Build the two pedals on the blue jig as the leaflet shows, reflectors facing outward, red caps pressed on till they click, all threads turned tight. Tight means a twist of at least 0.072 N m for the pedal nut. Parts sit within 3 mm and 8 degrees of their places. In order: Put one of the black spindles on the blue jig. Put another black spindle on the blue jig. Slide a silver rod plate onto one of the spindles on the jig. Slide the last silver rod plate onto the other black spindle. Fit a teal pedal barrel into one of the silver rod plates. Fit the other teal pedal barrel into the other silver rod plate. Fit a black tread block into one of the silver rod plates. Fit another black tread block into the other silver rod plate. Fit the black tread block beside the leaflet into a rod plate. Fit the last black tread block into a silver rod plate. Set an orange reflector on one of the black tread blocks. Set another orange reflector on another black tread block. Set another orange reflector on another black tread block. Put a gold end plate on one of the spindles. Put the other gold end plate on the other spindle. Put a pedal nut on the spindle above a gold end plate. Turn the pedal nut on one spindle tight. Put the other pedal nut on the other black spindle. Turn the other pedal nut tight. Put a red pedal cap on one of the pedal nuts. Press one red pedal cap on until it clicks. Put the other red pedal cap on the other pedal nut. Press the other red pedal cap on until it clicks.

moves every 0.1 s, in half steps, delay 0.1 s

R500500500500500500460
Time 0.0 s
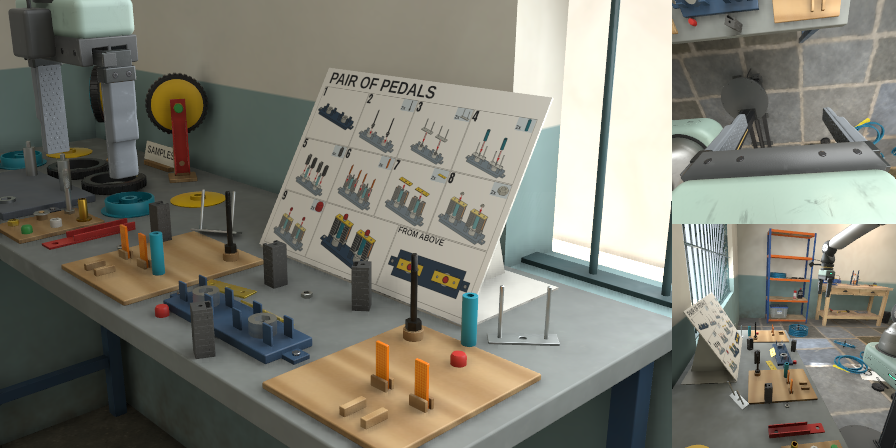C518 R450544419500600500567500426110e370452445

R510504509500500500460
R527512521500500500460
R550524539500500500460
R571532554500500500463
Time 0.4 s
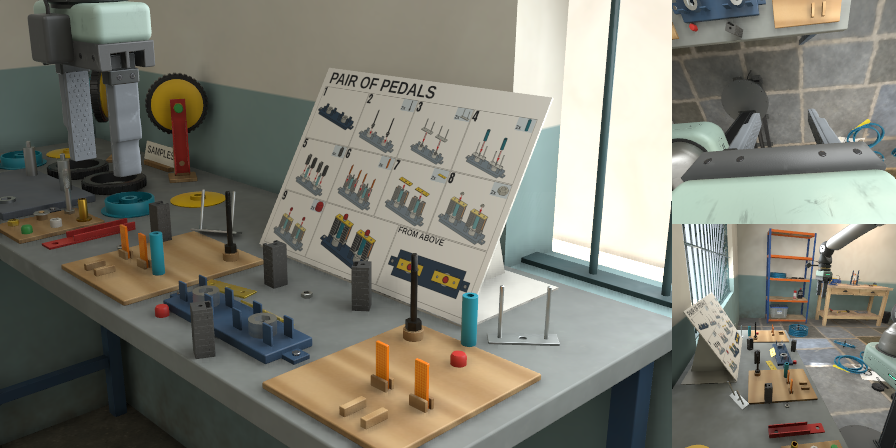C518 R456547424500600500567500426038e375453445

R582538564
R589542570
R590544573
R591544571
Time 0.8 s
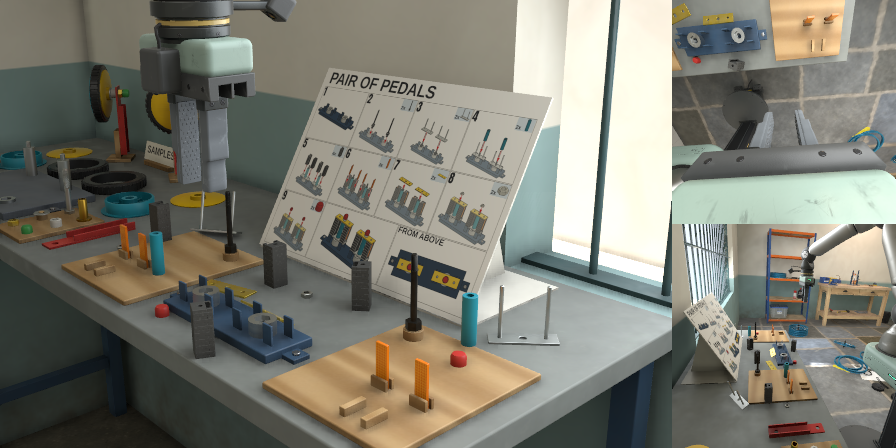C518 R475556439499600500567500426030e393460444

R589542569
R589542570
R591544571
R591544571
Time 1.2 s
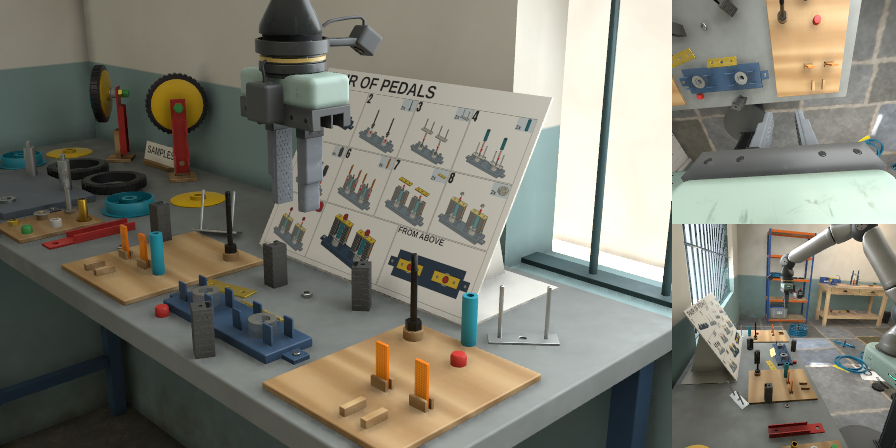C518 R495566455499600500567500426030e412473449

R589544569
R587544568
R577542560
R566536550
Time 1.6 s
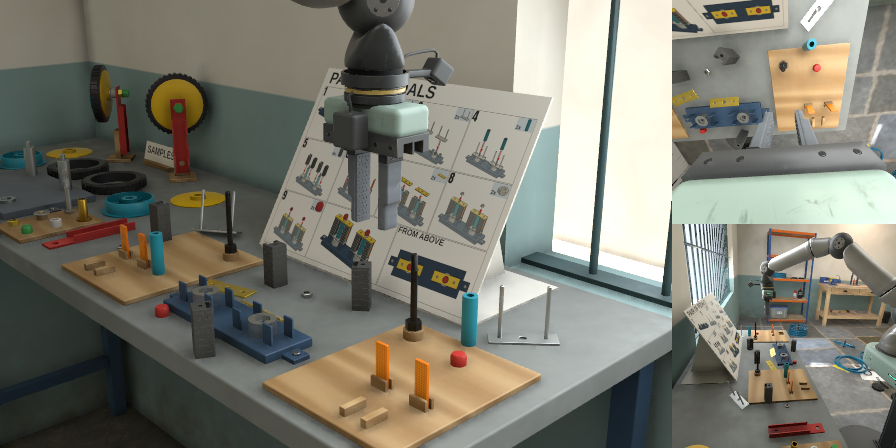C518 R514576471499600500567500426030e429491457

R549526537
R531520522
R515512511
hold
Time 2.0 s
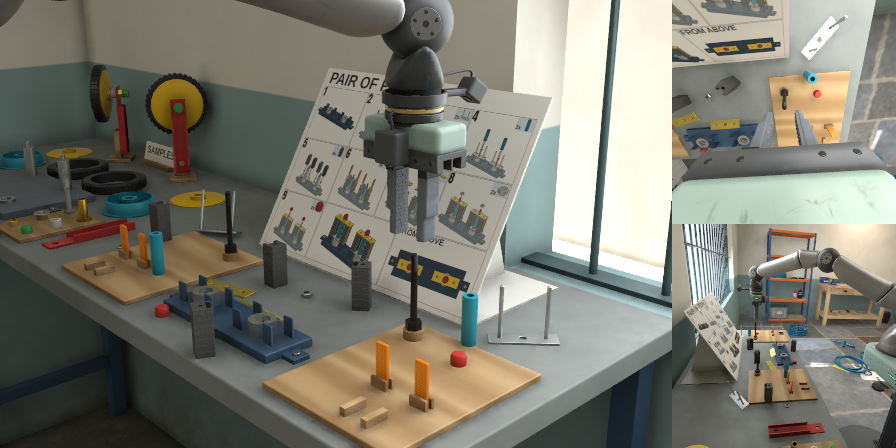C518 R522580477500600500567500426030e435502461

R502500501
hold
hold
R500510500
R501526498
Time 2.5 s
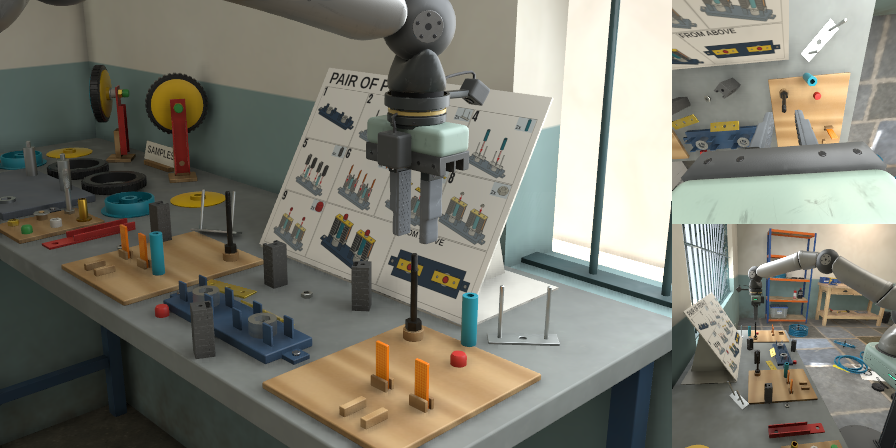C518 R522580477500600500567500426030e435502461

R501542498
R500552500
R500554500
R500552500
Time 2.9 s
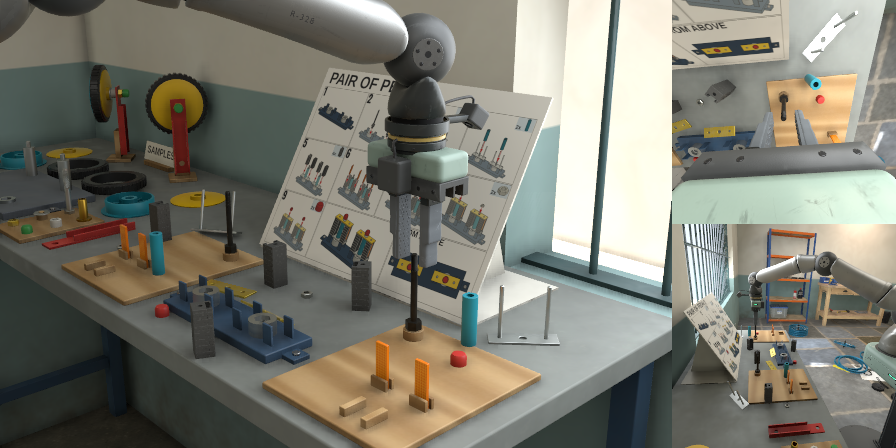C518 R522590477500600500567500426030e437506461

R500544500
R500530500
R500516500
hold
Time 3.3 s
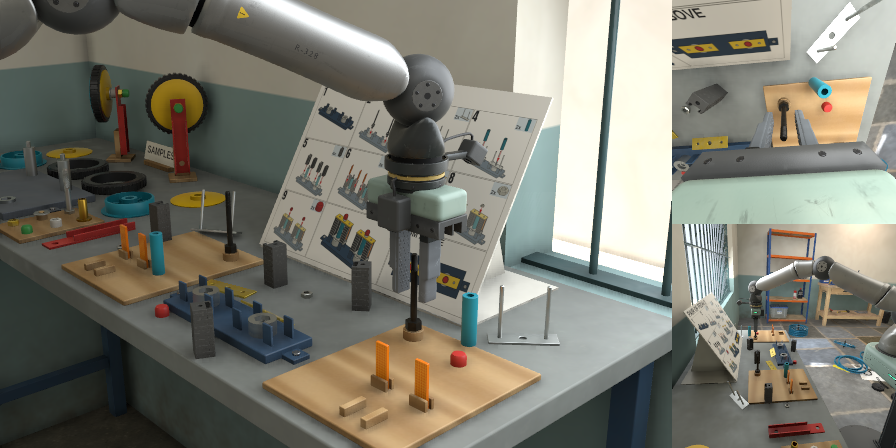C518 R522599477500600500567500426030e438510461

R500500500
hold
R500500500500500500470
hold
hold
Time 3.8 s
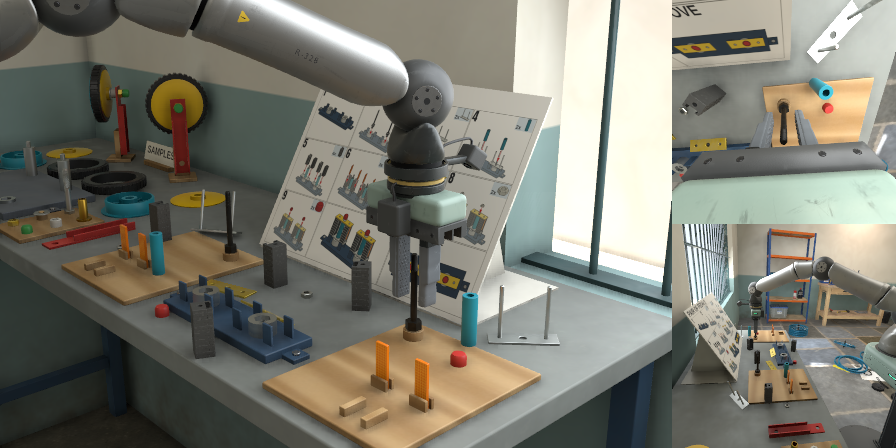C518 R522599477500600500567500426008e438510461

hold
hold
R500486500
R498466499
R479450502e478452489
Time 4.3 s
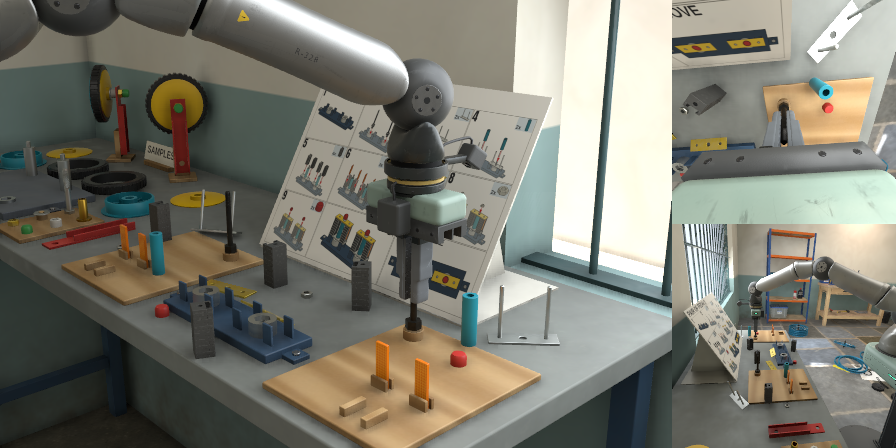C518 R522597477500600500567500426007e437508461

R451446503
R421452504
R397468507
R384484507
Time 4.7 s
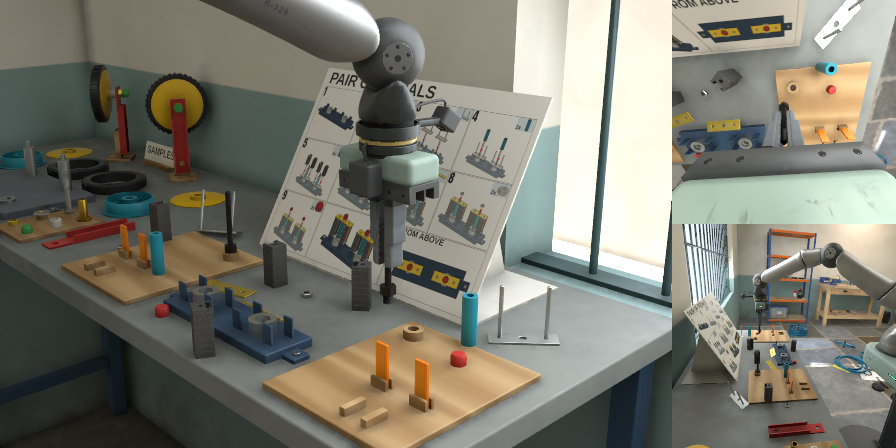C518 R508586477500600500567500426007e426487459

R382496508
R394510508
R414520506
R442524504
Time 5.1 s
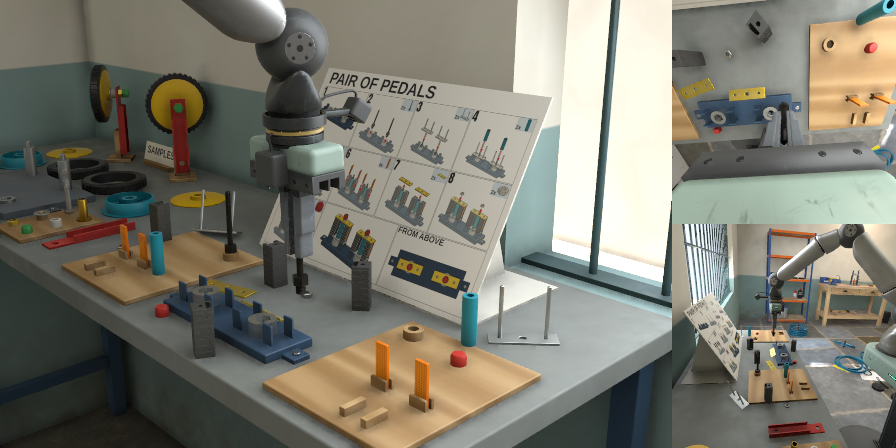C518 R484587479500600500567500426007e413473459

R468524502
R487518500
hold
R500500500
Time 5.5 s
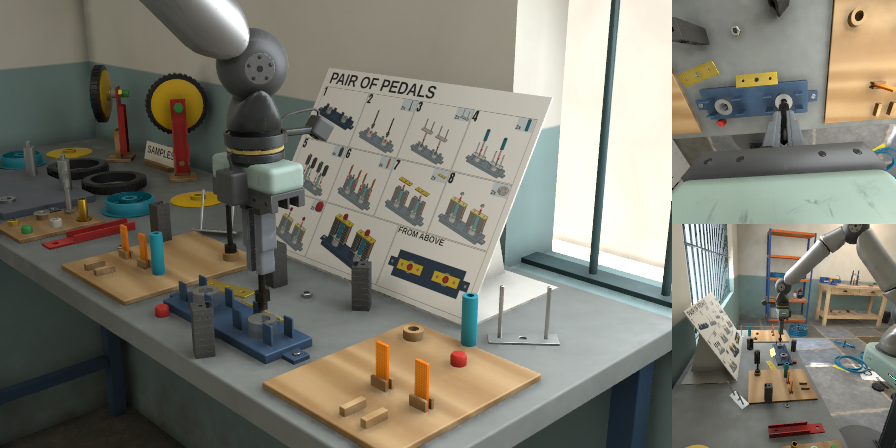C518 R478591479500600500567500426007e412473459

hold
R500500500
R500508500
R500522500
R500528500
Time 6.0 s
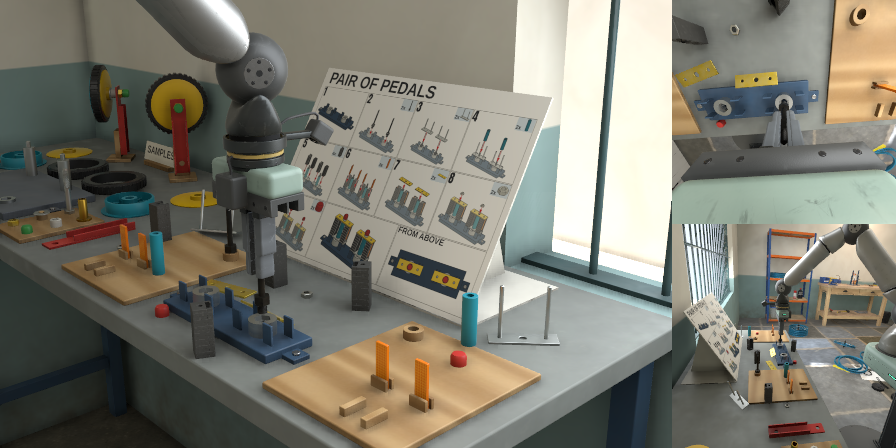C518 R478593479500600500567500426007e414474459

R500526500
R500520500
R500512500
R500506500
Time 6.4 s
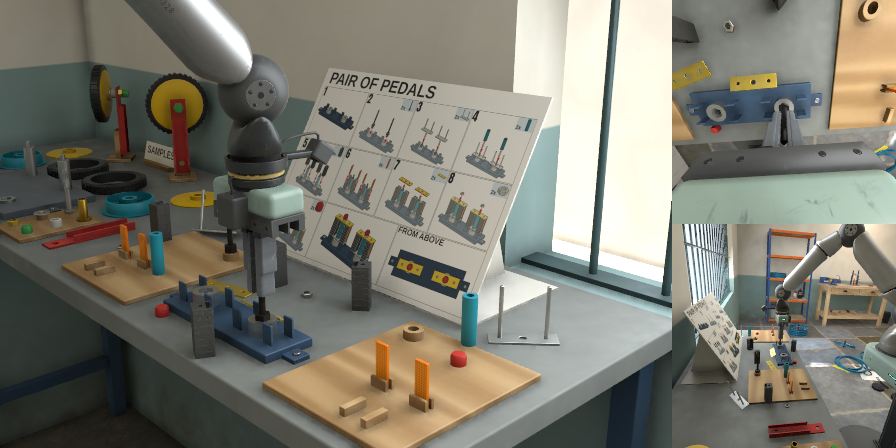C518 R478598479500600500567500426007e416476460

hold
hold
R500502500500500500511
hold
hold
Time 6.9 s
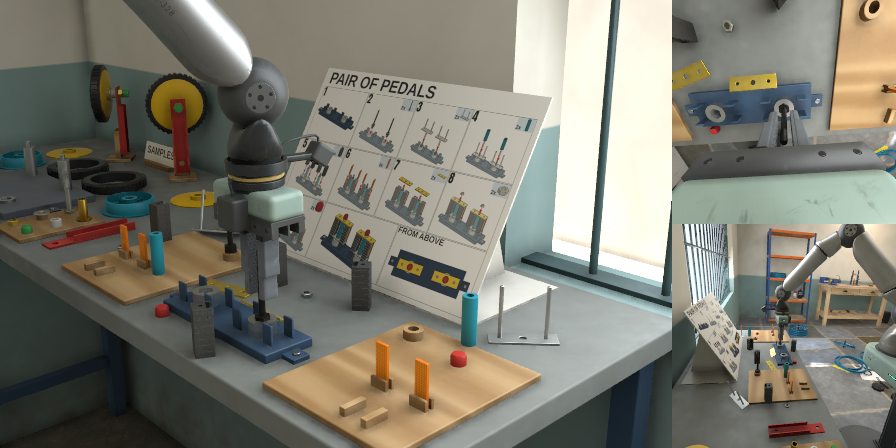C518 R478598479500600500567500426018e416476460

hold
R500494500
R500476500
R500454500
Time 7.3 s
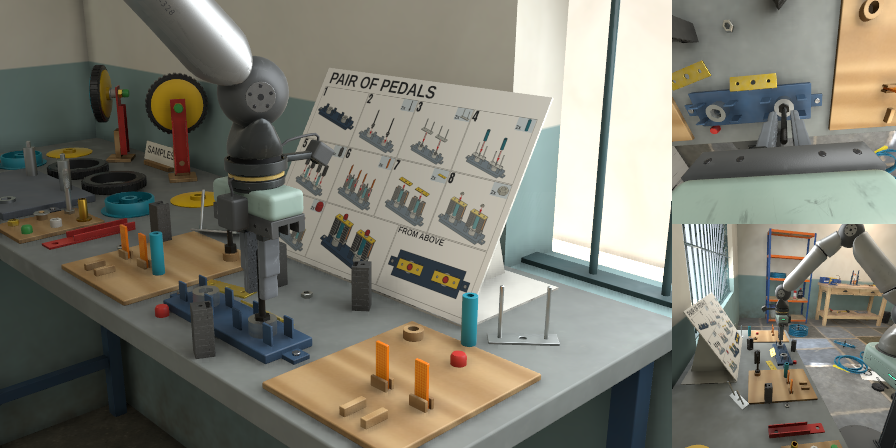C518 R478596479500600500567500426018e415475460

R500436500
R499430502
R495444517
R489464541
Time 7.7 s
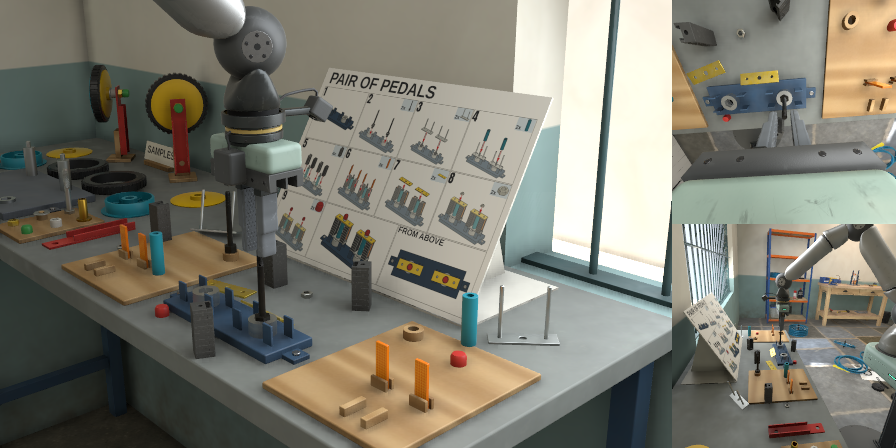C518 R477582480500600500567500426018e408469459

R481478572
R475484597
R470492612
R471496617
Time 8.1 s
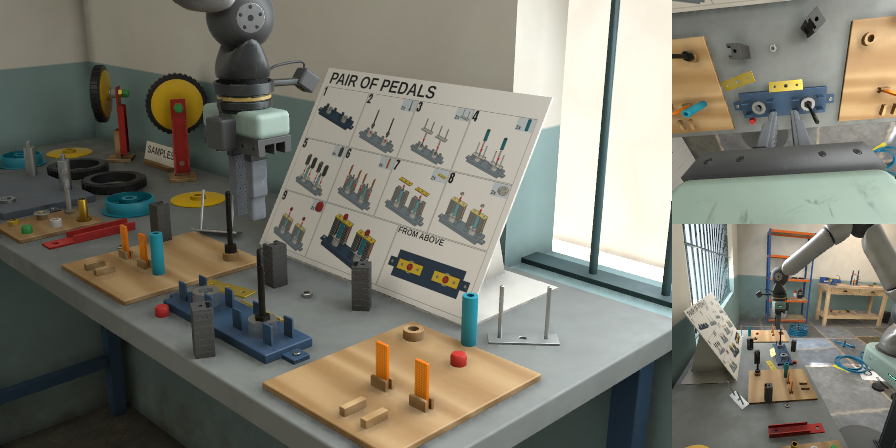C518 R472579500500600500567500426018e405468468

R471500617
R469502616
R469504616
R471506610
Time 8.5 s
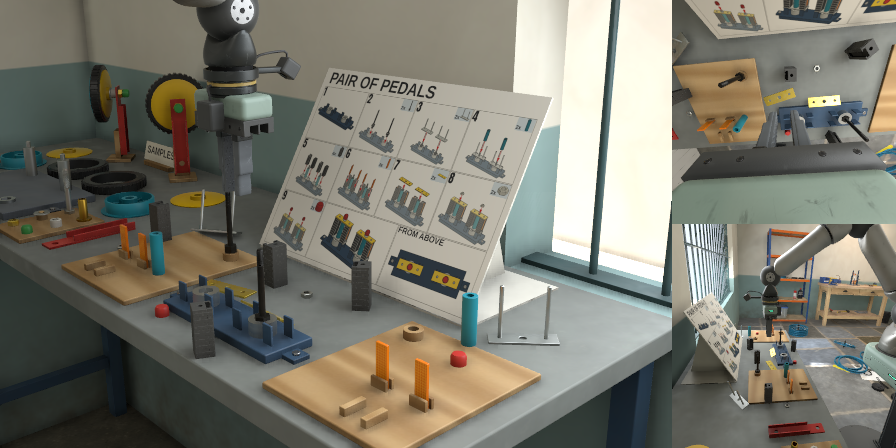C518 R465579526500600500567500426018e405471480

R476510595
R481510574e506520533
R488510551
R492508531
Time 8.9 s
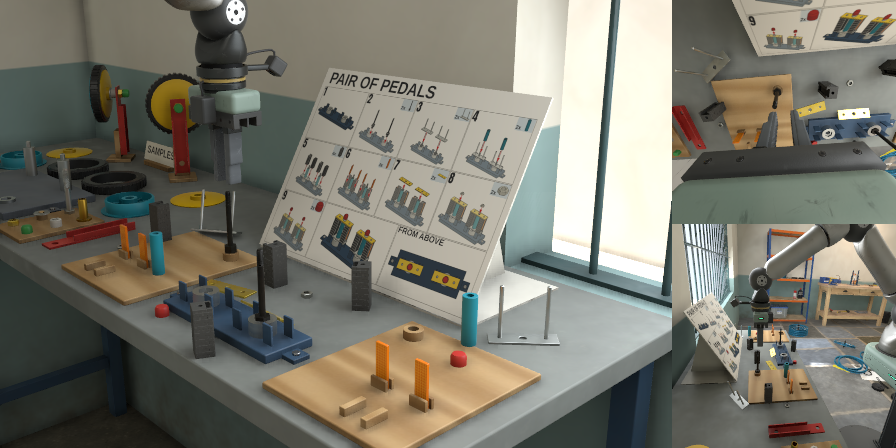C518 R460581543500600500567500426018e406476489

R495504515
hold
hold
hold
